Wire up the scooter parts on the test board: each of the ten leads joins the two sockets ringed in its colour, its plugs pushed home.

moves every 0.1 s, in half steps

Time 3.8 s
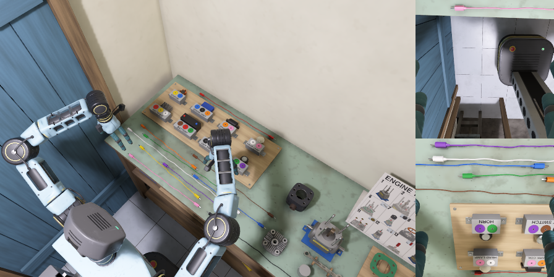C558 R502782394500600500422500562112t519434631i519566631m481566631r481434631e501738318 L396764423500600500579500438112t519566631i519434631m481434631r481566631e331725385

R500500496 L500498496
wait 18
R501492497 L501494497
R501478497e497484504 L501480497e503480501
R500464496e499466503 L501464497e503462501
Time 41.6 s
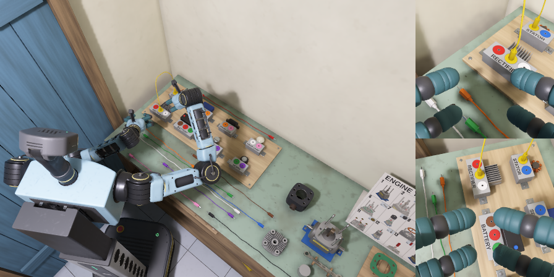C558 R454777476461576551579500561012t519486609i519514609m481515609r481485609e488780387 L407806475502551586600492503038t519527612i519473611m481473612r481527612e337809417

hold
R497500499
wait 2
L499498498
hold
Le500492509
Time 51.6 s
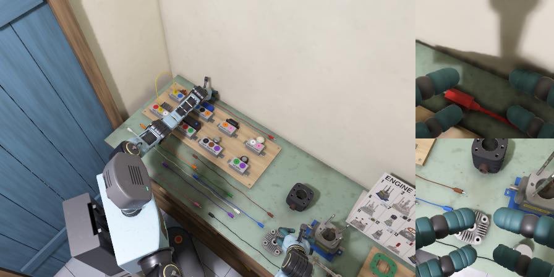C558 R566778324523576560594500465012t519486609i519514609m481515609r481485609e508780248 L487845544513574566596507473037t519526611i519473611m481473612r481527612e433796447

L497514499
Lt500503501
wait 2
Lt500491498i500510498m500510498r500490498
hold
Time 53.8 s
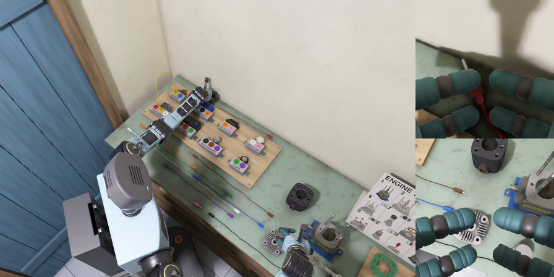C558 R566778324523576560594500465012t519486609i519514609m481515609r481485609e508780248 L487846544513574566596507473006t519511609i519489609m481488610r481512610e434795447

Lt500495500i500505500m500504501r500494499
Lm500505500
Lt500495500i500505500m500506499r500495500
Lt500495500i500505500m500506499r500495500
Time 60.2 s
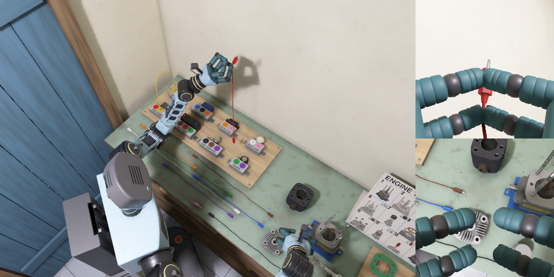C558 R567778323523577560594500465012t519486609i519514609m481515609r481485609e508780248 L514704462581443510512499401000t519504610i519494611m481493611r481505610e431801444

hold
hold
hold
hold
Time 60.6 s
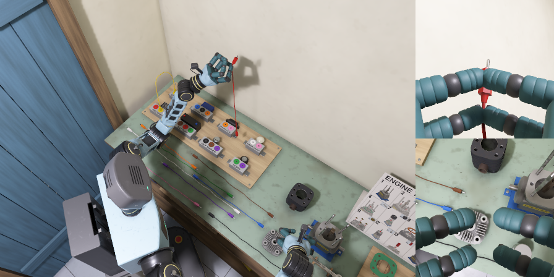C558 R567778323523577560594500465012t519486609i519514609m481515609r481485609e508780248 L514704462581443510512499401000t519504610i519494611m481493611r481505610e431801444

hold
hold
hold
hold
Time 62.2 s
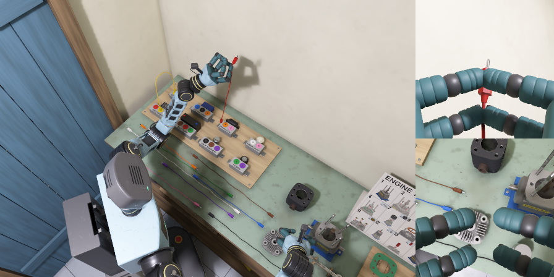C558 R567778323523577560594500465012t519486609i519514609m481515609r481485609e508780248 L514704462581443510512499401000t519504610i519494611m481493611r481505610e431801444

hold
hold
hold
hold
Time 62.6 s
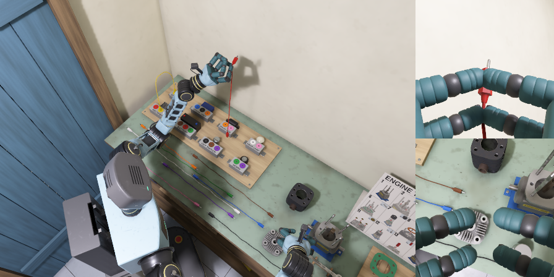C558 R567778323523577560594500465012t519486609i519514609m481515609r481485609e508780248 L514704462581443510512499401000t519504610i519494611m481493611r481505610e431801444

hold
hold
hold
hold
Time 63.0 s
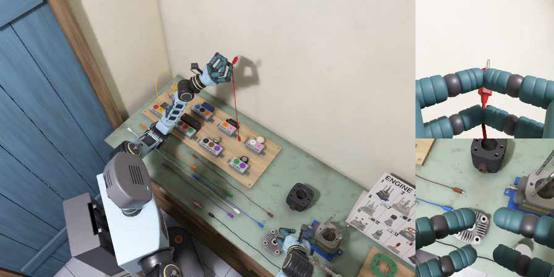C558 R567778323523577560594500465012t519486609i519514609m481515609r481485609e508780248 L514704462581443510512499401000t519504610i519494611m481493611r481505610e431801444

hold
hold
hold
hold
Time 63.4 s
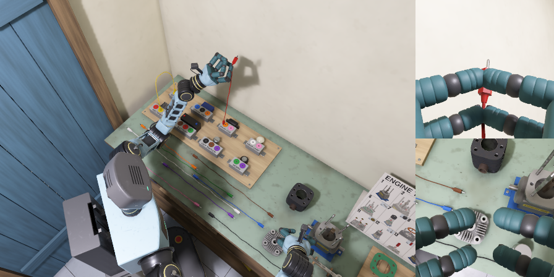C558 R567778323523577560594500465012t519486609i519514609m481515609r481485609e508780248 L514704462581443510512499401000t519504610i519494611m481493611r481505610e431801444

hold
hold
hold
hold
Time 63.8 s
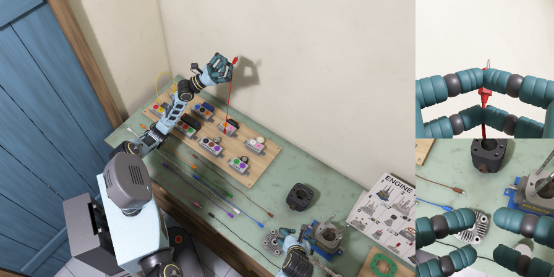C558 R567778323523577560594500465012t519486609i519514609m481515609r481485609e508780248 L514704462581443510512499401000t519504610i519494611m481493611r481505610e431801444

hold
hold
hold
hold
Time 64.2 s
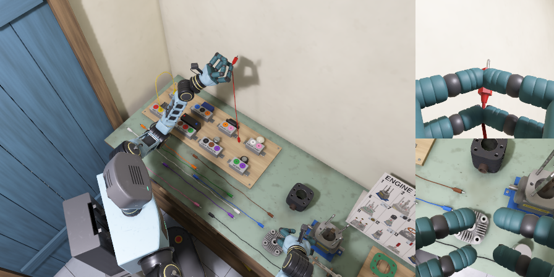C558 R567778323523577560594500465012t519486609i519514609m481515609r481485609e508780248 L514704462581443510512499401000t519504610i519494611m481493611r481505610e431801444

hold
hold
hold
hold
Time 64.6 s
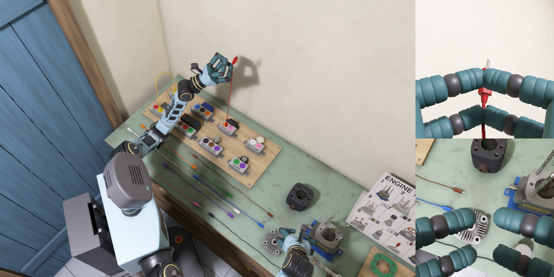C558 R567778323523577560594500465012t519486609i519514609m481515609r481485609e508780248 L514704462581443510512499401000t519504610i519494611m481493611r481505610e431801444

B500500502
B498500509
B494500520
B491501532
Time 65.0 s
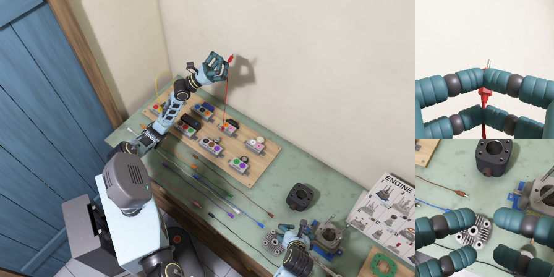C558 R566778329520577561595500468012t519486609i519514609m481515609r481485609e509780250 L508704466581443514516499401000t519504610i519494611m481493611r481505610e427801444

B488501543
B485501553
B482500561
B481500567
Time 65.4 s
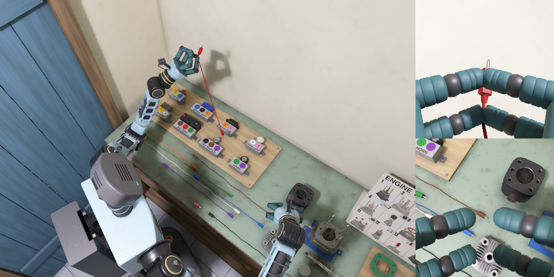C558 R558778352510577564599500485012t519486609i519514609m481515609r481485609e515780263 L478704477577442527533499405000t519504610i519494611m481493611r481505610e404801442

B480500573
B479501576
B478501577
B479500577
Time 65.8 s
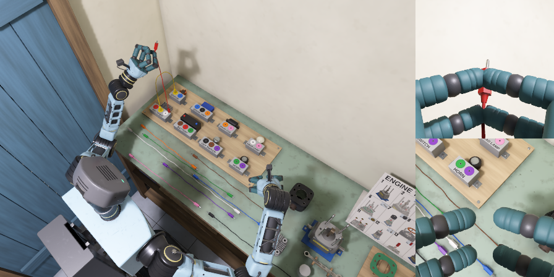C558 R541778380495577564600500508012t519486609i519514609m481515609r481485609e520780284 L434704483569443544553499415000t519504610i519494611m481493611r481505610e371801433

B480500575
B481500570
B482500563
B484500556
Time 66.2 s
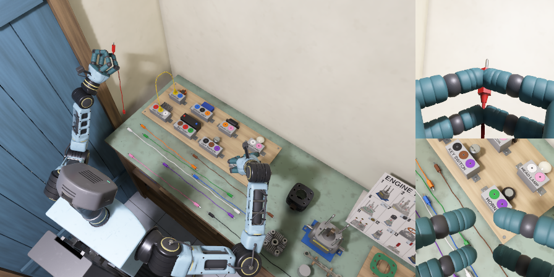C558 R522778401482577562596500528012t519486609i519514609m481515609r481485609e521780303 L396704480559443557570499428000t519504610i519494611m481493611r481505610e343801417

B487501547
B490501537
B493501525
B496500514
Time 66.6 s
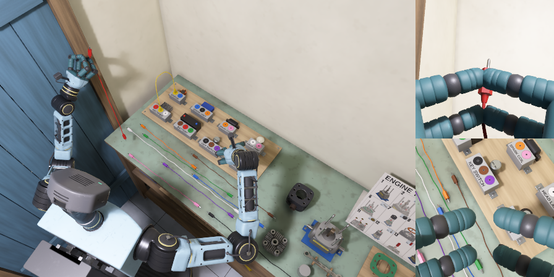C558 R510778410476577560593500538012t519486609i519514609m481515609r481485609e519780314 L377704476552443563576499435000t519504610i519494611m481493611r481505610e330801407

hold
R501500497
hold
hold
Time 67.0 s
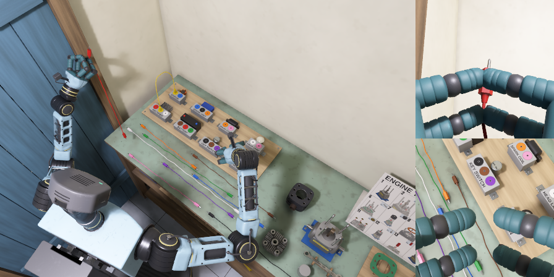C558 R511778410476577560593500538012t519486609i519514609m481515609r481485609e519780315 L378704476552443563577499436000t519504610i519494611m481493611r481505610e329801406

hold
hold
hold
hold
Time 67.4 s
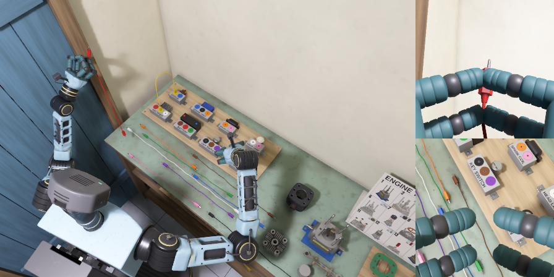C558 R510778410476577560593500538012t519486609i519514609m481515609r481485609e519780315 L377704476552442563577499436000t519504610i519494611m481493611r481505610e329801406

hold
hold
hold
hold
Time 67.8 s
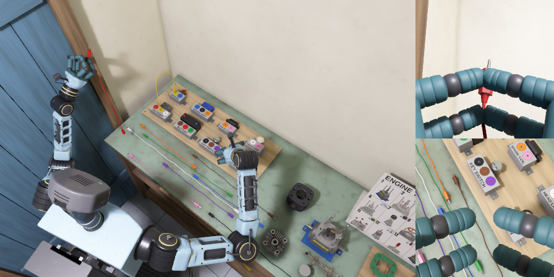C558 R510778410476576560593500538012t519486609i519514609m481515609r481485609e519780315 L377704476552442563577499436000t519504610i519494611m481493611r481505610e329801406

hold
L497532495
L495564494
L492588493
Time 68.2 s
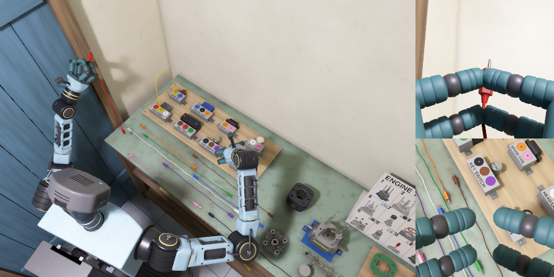C558 R511778410476576560593500538012t519486609i519514609m481515609r481485609e519780315 L377711476552443563577499436000t519504610i519494611m481493611r481505610e327803403

L492590493
L495572496
L498548496
L499528498
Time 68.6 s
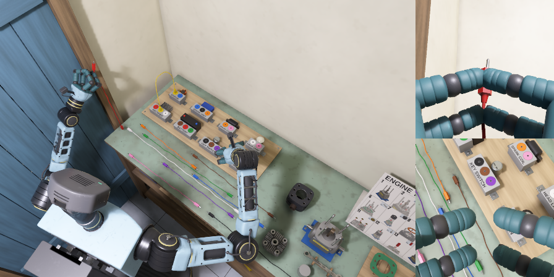C558 R510778410476577560593500538012t519486609i519514609m481515609r481485609e519780315 L376722475552442563577499436000t519504610i519494611m481493611r481505610e321808393

L499518498
L499512498
L499510498
L499508498
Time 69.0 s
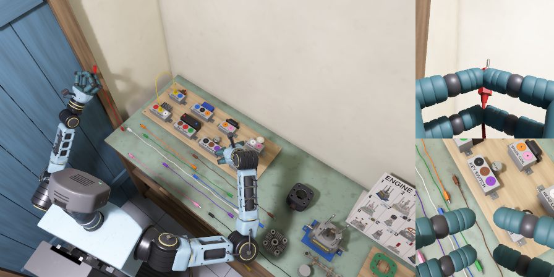C558 R510778410476576560593500538012t519486609i519514609m481515609r481485609e519780315 L376725475552442563577499436000t519504610i519494611m481493611r481505610e318808392

L501506497
L500506496
L498506496
L498506496
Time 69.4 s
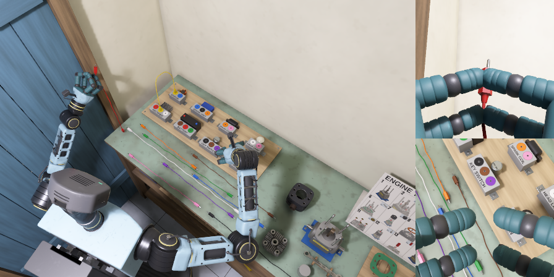C558 R510778410476577560593500538012t519486609i519514609m481515609r481485609e519780315 L376726475552442563577499436000t519504610i519494611m481493611r481505610e318808391

L501506497
L503508494
L509508491
L516510483
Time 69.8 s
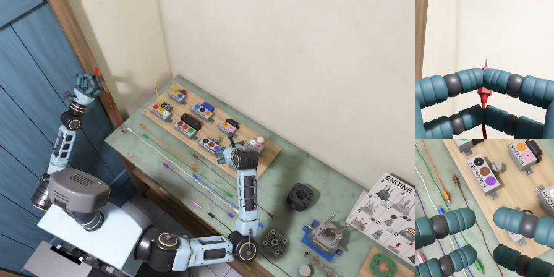C558 R510778410476577560593500538012t519486609i519514609m481515609r481485609e519780315 L377728474552442563577499436000t519504610i519494611m481493611r481505610e318809390

L524512476
L535512468
L543508462
L549506456
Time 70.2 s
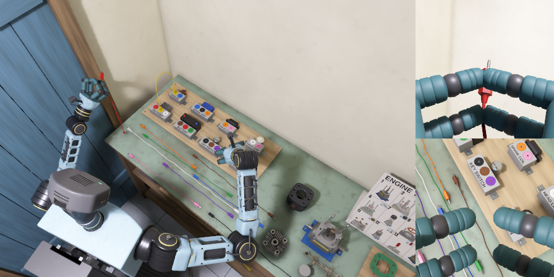C558 R510778410476577560593500538012t519486609i519514609m481515609r481485609e519780315 L384730469552443563577499436000t519504610i519494611m481493611r481505610e326814387

L554506452
L556508448
L558512447501502502500
L554518452500508509500
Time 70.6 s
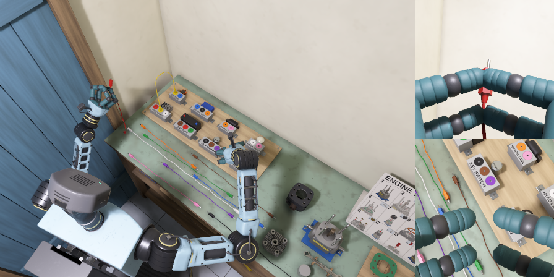C558 R511778410476577560593500538012t519486609i519514609m481515609r481485609e519780315 L392731462552443563577499436000t519504610i519494611m481493611r481505610e339820382

L550530458499516519500
L551546455496524527500
L557566450495528534500
L568584440495528539500
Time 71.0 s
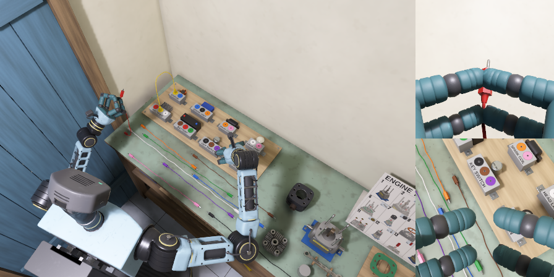C558 R510778410476576560593500538012t519486609i519514609m481515609r481485609e519780315 L404741453568454556567510426000t519504610i519494611m481493611r481505610e332819380

L576600433495526543500
L578608430494524544500
L578612430492524545500e453482496
L577614431491524543500
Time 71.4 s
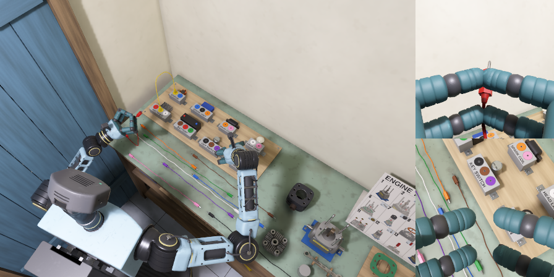C558 R511778410476576560593500538012t519486609i519514609m481515609r481485609e519780315 L418759441584475547552522418000t519504610i519494611m481493611r481505610e322817377

L575614431491524543500
L575616431489526544500
L575616431489528544500
L575616431487530543500
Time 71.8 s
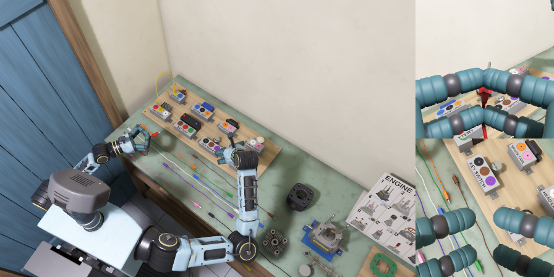C558 R511778410476577560593500538012t519486609i519514609m481515609r481485609e519780315 L431779430594499535534527410000t519504610i519494611m481493611r481505610e320816378

L575616431487530543500
L575616431487534543500
L574614430487536543500
L574614430487540543500
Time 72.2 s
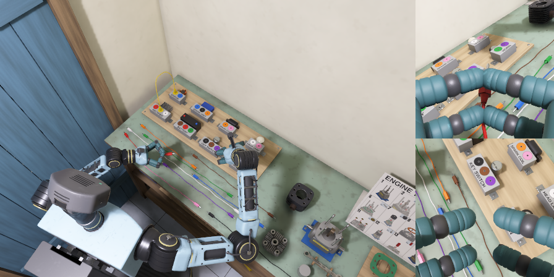C558 R511778410476577560593500538012t519486609i519514609m481515609r481485609e519780315 L445800418596525516510525404000t519504610i519494611m481493611r481505610e325816383

L573614428487544543500
L575612427487548545500
L575612427487552545500
L575608427489554544500
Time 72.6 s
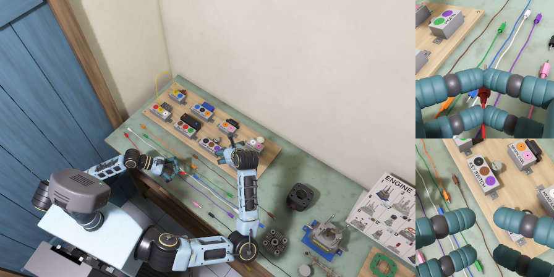C558 R511778410476577560593500538012t519486609i519514609m481515609r481485609e519780315 L458820405587548488477516404000t519504610i519494611m481493611r481505610e337815392

L573604428491556543500
L568592431492554540500
L563580435494550535500
L555568442495538525500
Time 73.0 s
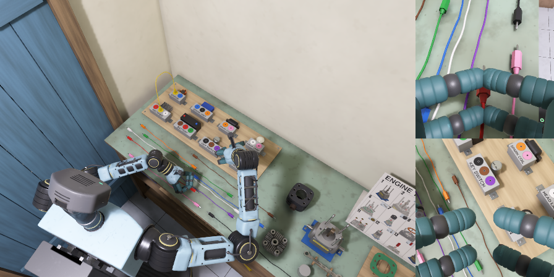C558 R511778410476577560593500538012t519486609i519514609m481515609r481485609e519780315 L470836393566564461447503415000t519504610i519494611m481493611r481505610e357811397

L550556449498526514500
L541542458501514506500
L532530467501506502500
L524520476
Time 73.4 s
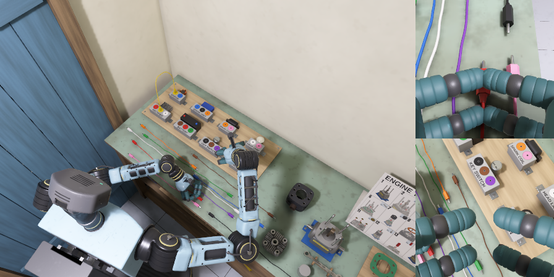C558 R511778410476577560593500538012t519486609i519514609m481515609r481485609e519780315 L477844386559567455439500421000t519504610i519494611m481493611r481505610e368810395

L516512483
L509506491
hold
hold
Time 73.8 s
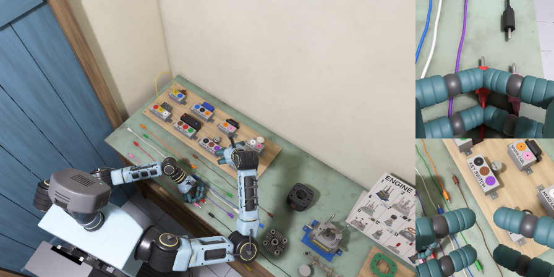C558 R511778410476576560593500538012t519486609i519514609m481515609r481485609e519780315 L479845384559567455439500420000t519504610i519494611m481493611r481505610e371810394

hold
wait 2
L496500500
L494500501
hold
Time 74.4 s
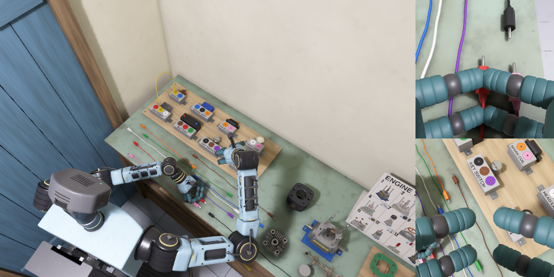C558 R511778410476576560593500538012t519486609i519514609m481515609r481485609e519780315 L479845384559567455440500420000t519504610i519494611m481493611r481505610e371810394

hold
hold
hold
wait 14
Lt500495495i500508493m500507493r500493494
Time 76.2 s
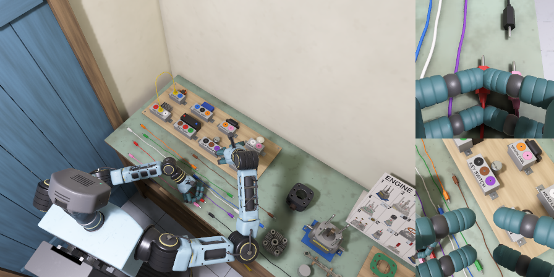C558 R511778410476576560593500538012t519486609i519514609m481515609r481485609e519780315 L478845385559567455440500420000t519504610i519494611m481493611r481505610e370810394

Lt500504498i500499496m500499497r500502497
Lt500513499i500489498m500489498r500512499
Lt500516499i500486499m500486499r500516499
Lm500487500
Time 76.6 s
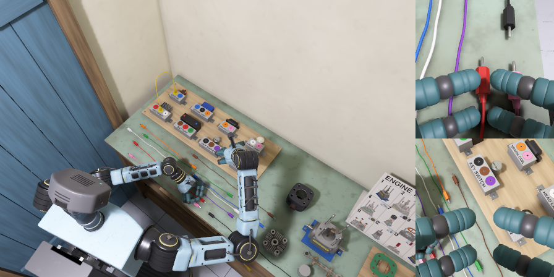C558 R511778410476576560593500538012t519486609i519514609m481515609r481485609e519780315 L478845385559567455440500420012t519514609i519486609m481486609r481513609e370810394

Lm500493500r500508500
Lt500502500
hold
L497492499
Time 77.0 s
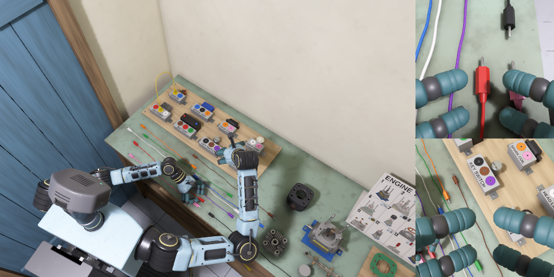C558 R511778410476576560593500538012t519486609i519514609m481515609r481485609e519780315 L478845385559567455440500420025t519521609i519480609m481479609r481521609e370810394

L497480499
L497462499
L497442499
L497442499
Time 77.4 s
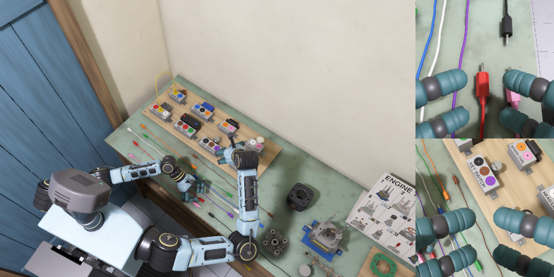C558 R511778410476576560593500538012t519486609i519514609m481515609r481485609e519780315 L478842385559567455440500420025t519521609i519479609m481479609r481521609e370809395

L499460498
hold
hold
hold
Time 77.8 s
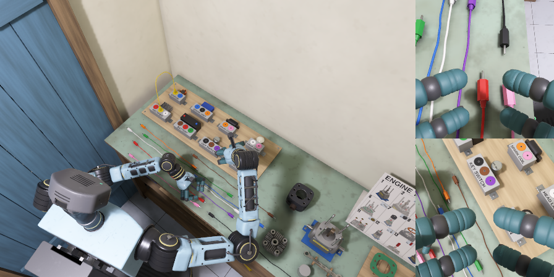C558 R511778410476576560593500538012t519486609i519514609m481515609r481485609e519780315 L478835385559567455440500420025t519521609i519479609m481479609r481521609e371808396

hold
R493504490496498497500 L478486514504500503500t500495500i500505500m500505500r500495500
R487510480493496495500 L455472530506500508500
R481518467489492492500 L429458551511502512500t500495500i500505500
R474524459485488490500 L412452564514502518500t500498499i500503498m500503499r500497499
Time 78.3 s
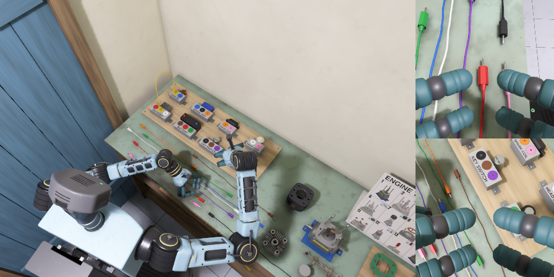C558 R509780407476579557592499540012t519486609i519514609m481515609r481485609e519780313 L473832389557570457440501420016t519516609i519484609m481483609r481517609e367807399

R471534450479484486500 L396448577517502523500t500494496i500509494m500509494r500491494
R469542444475482482500 L383448586522502529500t500498499i500504498m500504498r500496498
R467552441471478479500 L375454593527502533500t500495498i500508496m500508496r500492496
R466558439468476478500 L369460596528502537500t500502502i500497503m500497503r500503503
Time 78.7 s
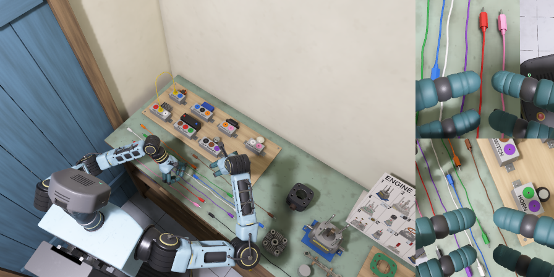C558 R505786399479586546588496548012t519486609i519514609m481515609r481485609e520779309 L456825401547581465439501421007t519512607i519489606m481489606r481511606e357801408

R467564436466476477500 L368468596529504539500t500502502
R467570436465476476500 L367478599529504539500
R468576435465476476500 L367488599530504541500i500497502
R467582436466474475500e502492487 L367496599530502541500m500499501r500501501e440450527
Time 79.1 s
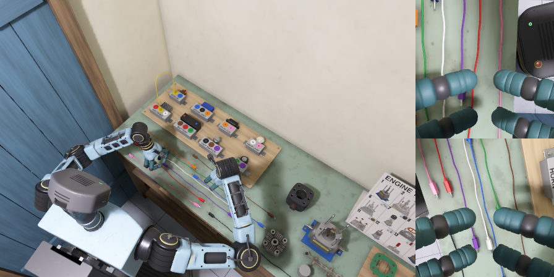C558 R500799387488597523578495562012t519486609i519514609m481515609r481485609e520779307 L431820420526595481437501422011t519514609i519486609m481486608r481514608e346793415

R468586435467476476500e503492485 L367504599529502539500e432440525
R468590435469478480500 L368510596528502535500e429442519
R471584441473482483500 L377516589523502531500e435454509
R475576448479484486500 L393520576518502526500
